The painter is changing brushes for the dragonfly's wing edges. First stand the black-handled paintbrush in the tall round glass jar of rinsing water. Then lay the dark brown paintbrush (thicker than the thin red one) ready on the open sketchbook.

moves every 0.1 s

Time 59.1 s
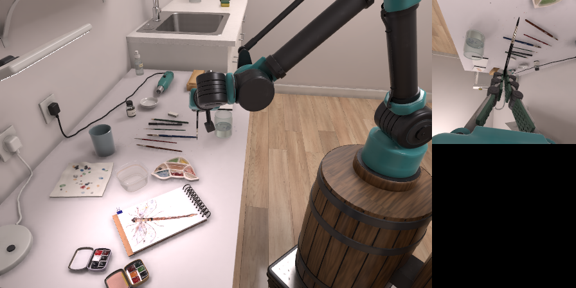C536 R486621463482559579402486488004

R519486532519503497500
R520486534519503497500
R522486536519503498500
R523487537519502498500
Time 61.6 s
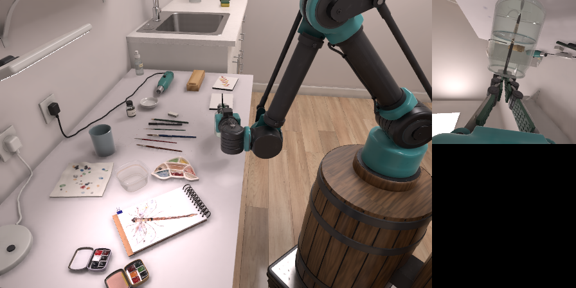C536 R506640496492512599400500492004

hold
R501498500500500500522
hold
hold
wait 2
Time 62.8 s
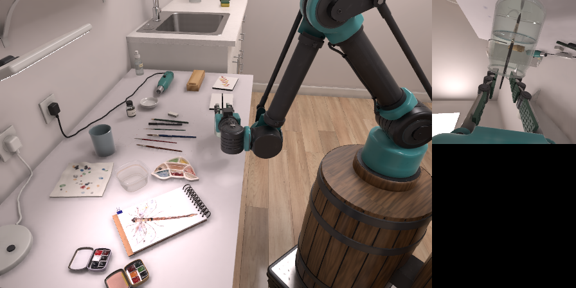C536 R506640496492512599400500492028

R500484482499501501500
R498483480496503504500
R495486483493505508500
R492489484492507510500
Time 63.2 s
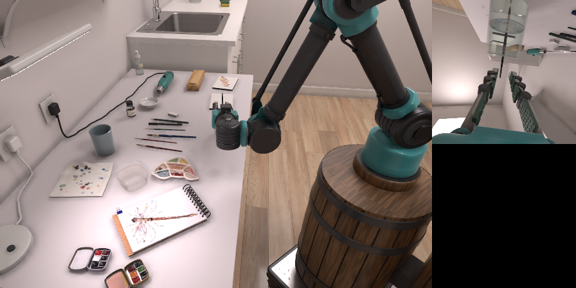C536 R504634487496519598400491498028

R490490484491509511500
R489492486490509512500
R488494487489509513500
R487497489489509513500
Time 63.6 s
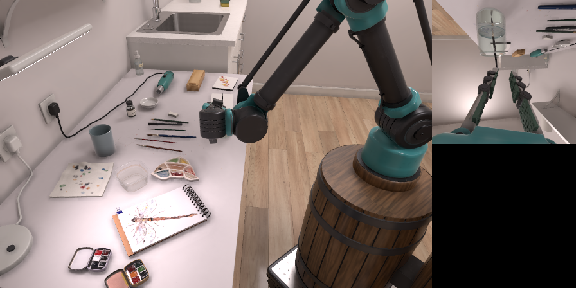C536 R499631481505534594405474515028

R488498490489509512500
R488499492490508512500
R487500493490508512500
R487500493489509512500
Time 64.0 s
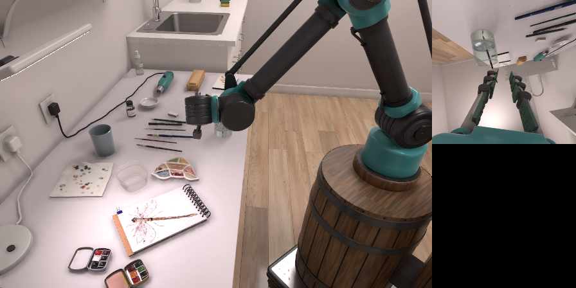C536 R493632477510550586414461532028

R488501493489509512500
R488501494489508512500
R488501495489508512500
R488502495490509512500
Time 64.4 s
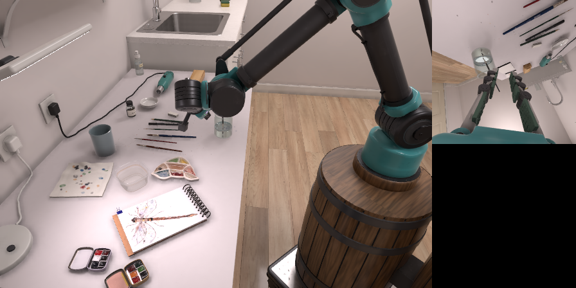C536 R487633475510565575427453550028

R487502495490509513500
R487502495489509513500
R488502496489509512500
R488503496489508512500
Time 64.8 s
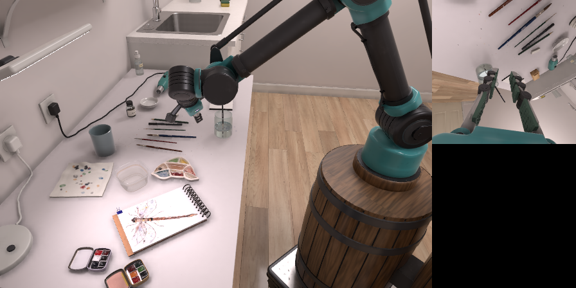C536 R481635473507577563445450567028

R488503496489508512500
R488503496489509513500
R487504496489509513500
R487504497490509512500
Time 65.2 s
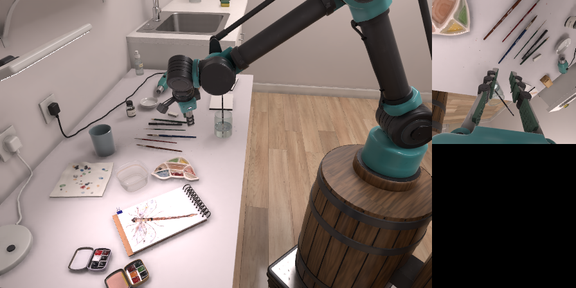C536 R474637471499587549464454581028

R487503497490509512500
R487504496489508512500
R488504497489508513500
R487504497489509513500
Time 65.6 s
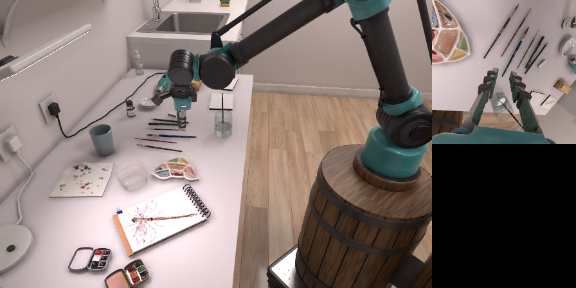C536 R468639470488592536484462591028

R486505497489509512500
R486506498489509512500
R486506498489509513500
R485506497489509513500
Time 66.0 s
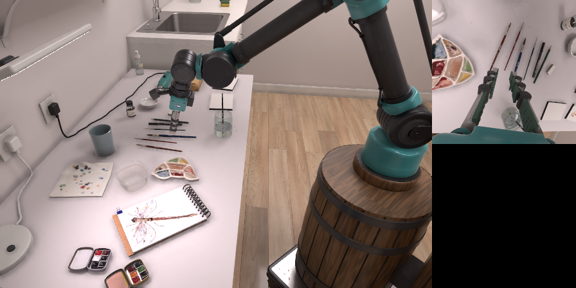C536 R461643469475594523503477597028

R484507498490509512500
R483509498490508512500
R483511498489508512500
R485512499490508511500
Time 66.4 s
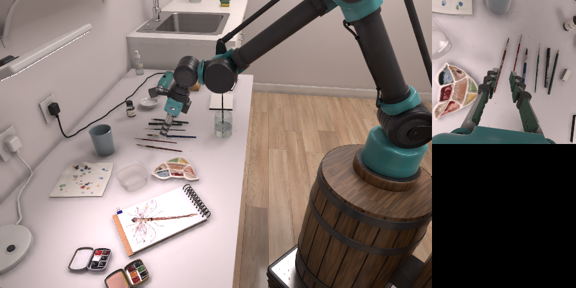C536 R453648468461591513519494598028

R488511500493506509500
R494506500496503505500
R499501500
hold
R501498500
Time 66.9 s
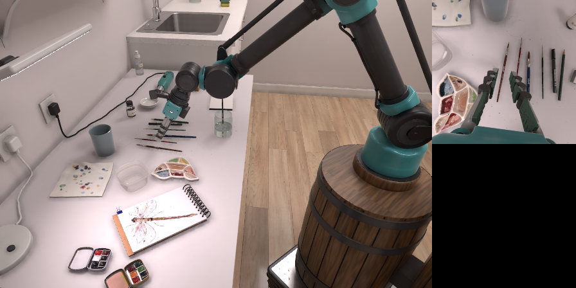C536 R451651468455589510524500597028

R500499500
R497507501
R493515503
R492518503
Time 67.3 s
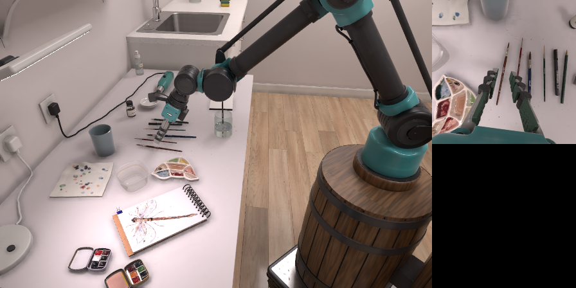C536 R449655469455589510523500597028

R493516502
R494512502
R495509502
R496507501
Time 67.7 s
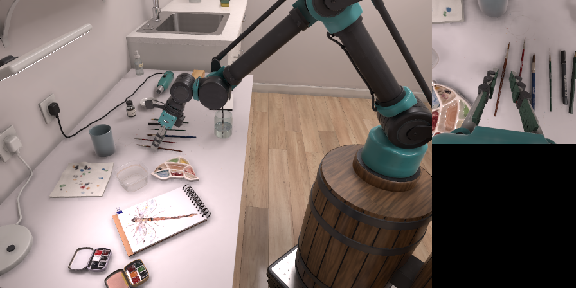C536 R446661470455589510523500597028

R498505500
R499502500
hold
hold
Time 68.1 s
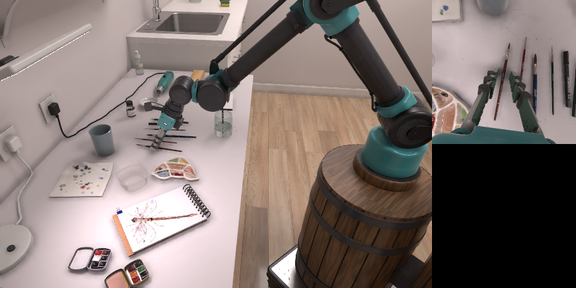C536 R445663470456589511523500597028

R500499500500501501490
R500499500500501501490
R501499500500500500472
hold
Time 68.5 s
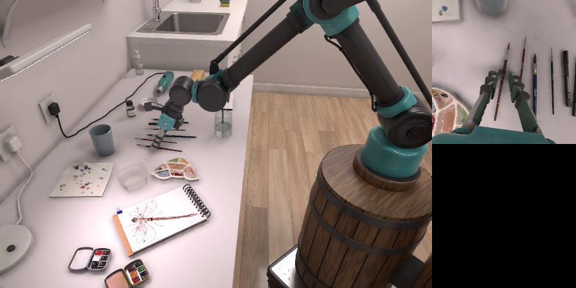C536 R445663470456589511524500597018

hold
hold
hold
hold
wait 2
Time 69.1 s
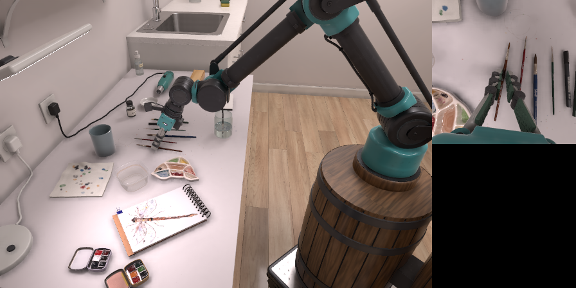C536 R445663470455589511524500597006

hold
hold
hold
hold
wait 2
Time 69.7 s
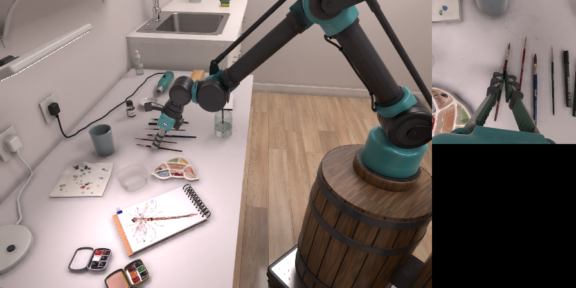C536 R445663470455589511524500597005

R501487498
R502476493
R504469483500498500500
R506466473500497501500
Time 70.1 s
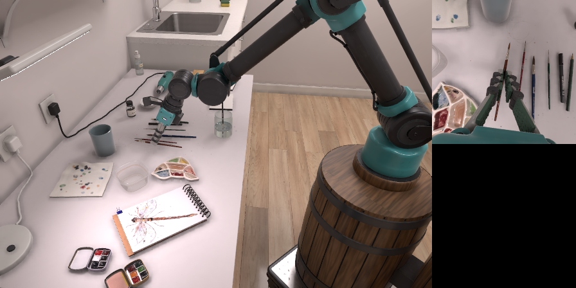C536 R445655466456589510523500597006

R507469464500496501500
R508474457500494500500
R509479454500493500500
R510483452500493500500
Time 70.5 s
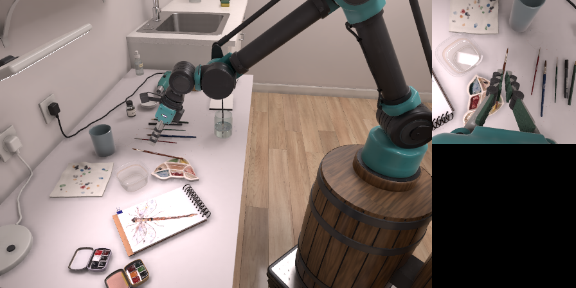C536 R448644448455589507515499599006

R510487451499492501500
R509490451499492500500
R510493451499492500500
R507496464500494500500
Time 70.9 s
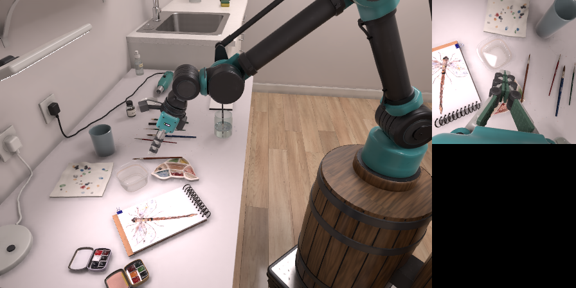C536 R451640429454589503505500600000

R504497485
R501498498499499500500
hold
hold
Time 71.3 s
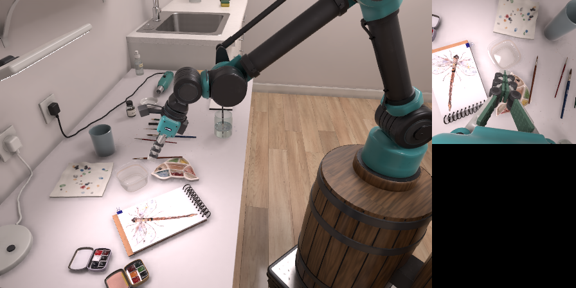C536 R452639422454589500501500600000

R501499511500500500528
R501501523500501499500
R501504535500502498500
R500506541500503497500
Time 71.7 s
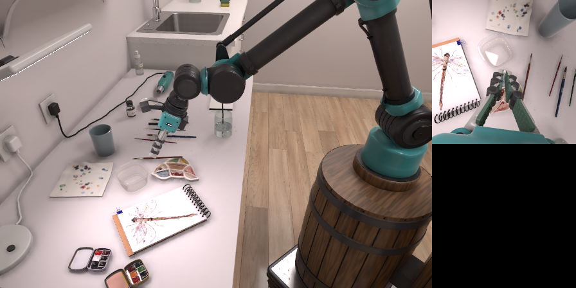C536 R452641432456590501502500600011

R500509545500504497500
R500511543500505497500
R499514533500504497500
R498515521
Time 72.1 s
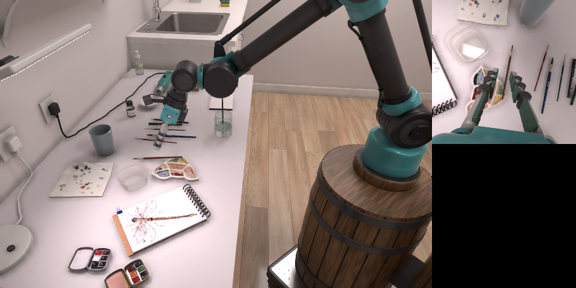C536 R452646449460592503508501600028

R498509510501501499500
hold
hold
hold
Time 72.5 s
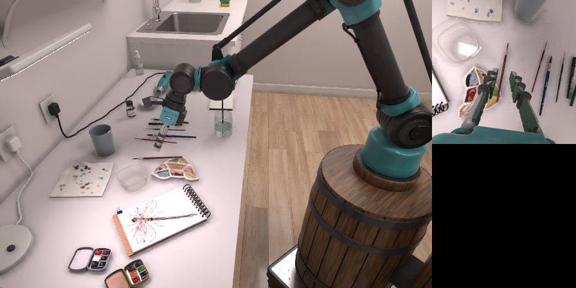C536 R451649452461592504509500600028

hold
hold
R501498499
hold
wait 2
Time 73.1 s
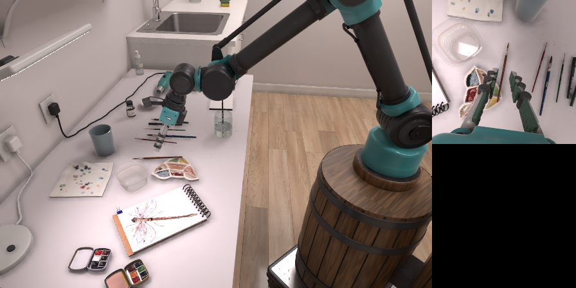C536 R451649451461592504509500600028

R497508500
R493517501500499500500
R491519501
R493516501
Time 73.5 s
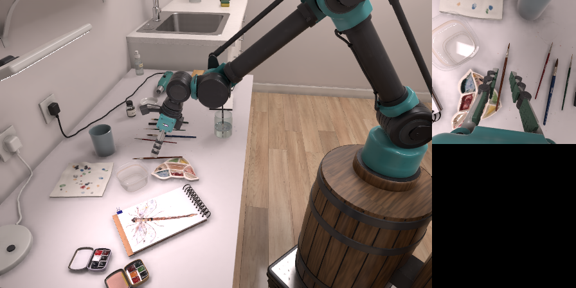C536 R448656452461592504508500600028

R495513501
R496510500
R497507500
R498505500
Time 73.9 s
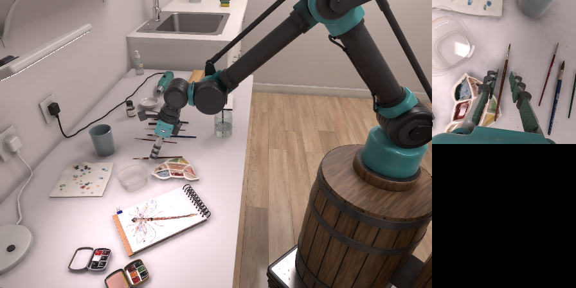C536 R446661452461592504508500600028

R500502500
hold
R501498500
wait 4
R501498501
hold
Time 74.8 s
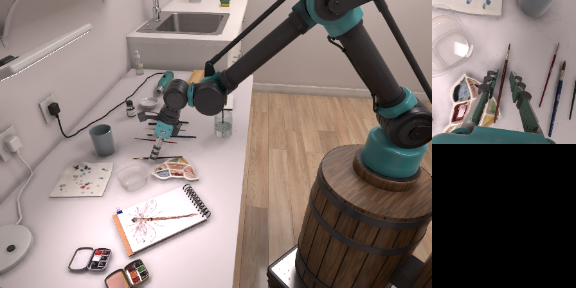C536 R446662452461592504508500600028

hold
hold
R501498500500500500472
hold
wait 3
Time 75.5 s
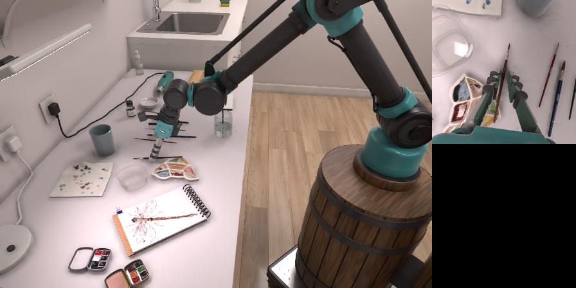C536 R446662452461592503508500600017

hold
hold
hold
hold
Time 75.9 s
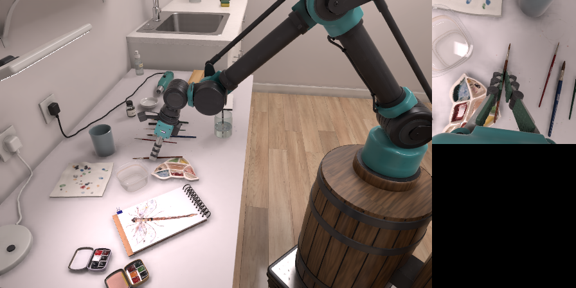C536 R446662452461592503508500600005

hold
R502487497
R503475493
R505468483
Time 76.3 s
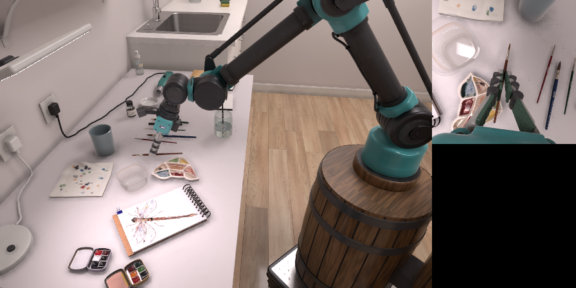C536 R446655450461592503508500600005

R506467472500499501500
R509471461500496502500
R510478455499494503500
R511486451499492503500
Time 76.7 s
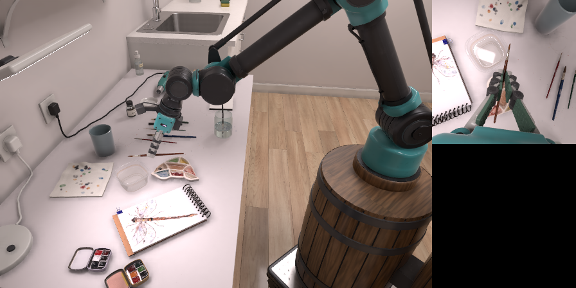C536 R449645435459591501503500600005

R511491450499491504500
R511495450499490504500
R512499450499490504500
R511502449500491504500
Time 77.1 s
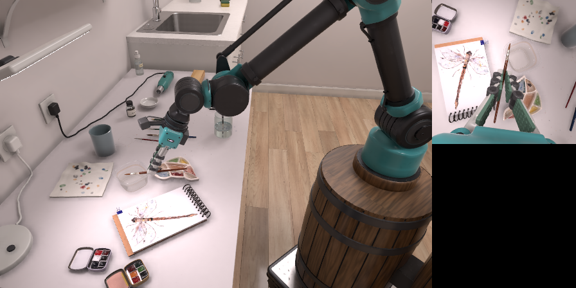C536 R453643413454589495489500599005

R511505450500493503500
R511509453499496501500
R510512457499498500500
R508515467
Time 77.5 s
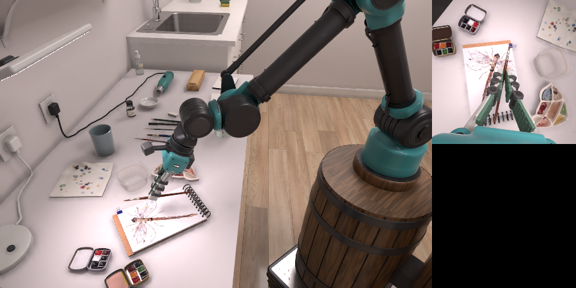C536 R457649390452587492482500598005

R506515479
R504509490
R502502497
hold
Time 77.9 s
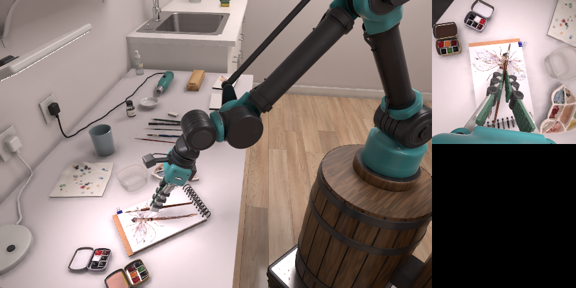C536 R458652386452588491482500598005

hold
R500505501
R500511501
R501512500
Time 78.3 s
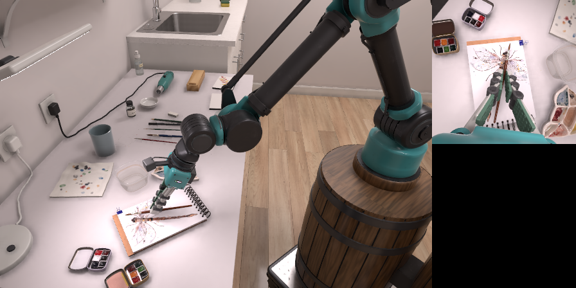C536 R458656386452587491482500598005

R501509500
R501507500
R501505500
R501502500
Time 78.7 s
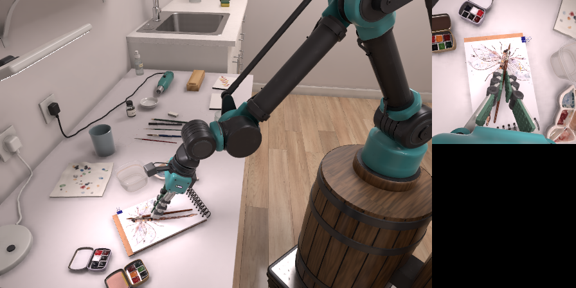C536 R458659386452588491482500598005

hold
hold
hold
R501499500500500500534
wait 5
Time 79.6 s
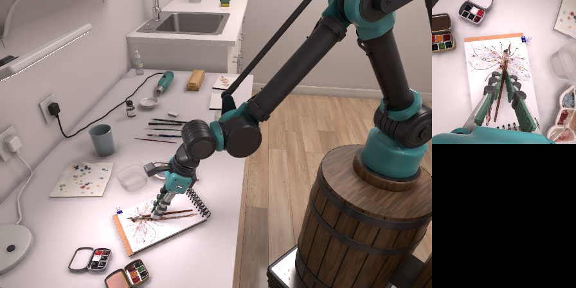C536 R458659386452588491482500598018

hold
hold
hold
hold
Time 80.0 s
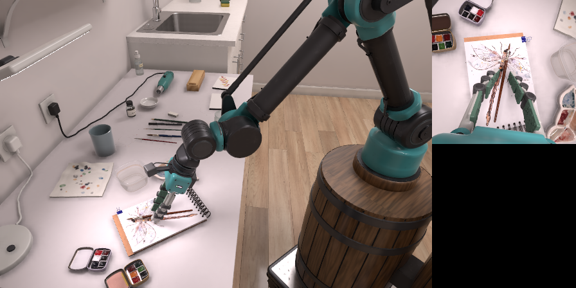C536 R458659386452588491482500598038

R503491501
R507477502
R514465503
R522457504
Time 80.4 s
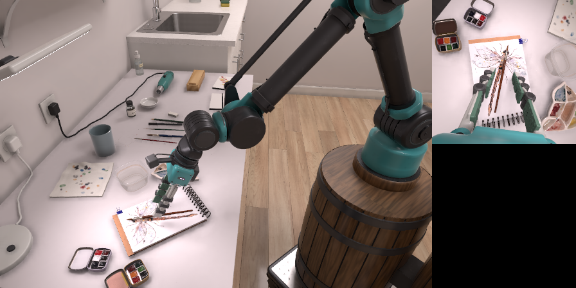C536 R460653387453588491482500598040

R526457505
R525463505
R518475503
R509488501
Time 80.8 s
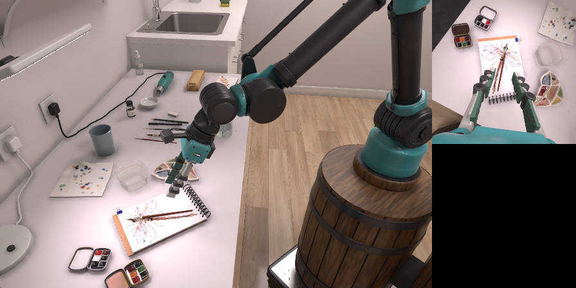C536 R471636389453588491482500598040

hold
hold
hold
hold
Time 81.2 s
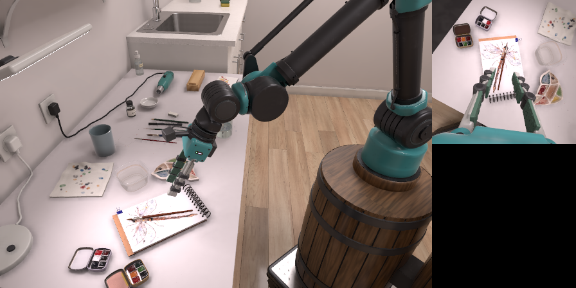C536 R471635389453588491482500598040

hold
hold
hold
hold
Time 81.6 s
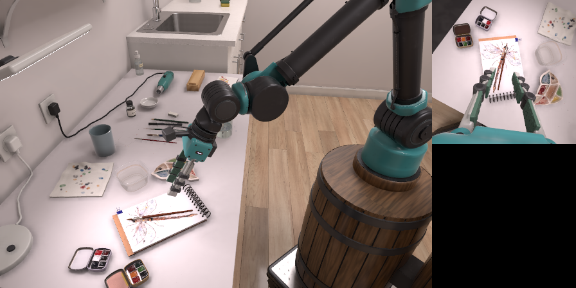C536 R471636389453588491482500598040

done
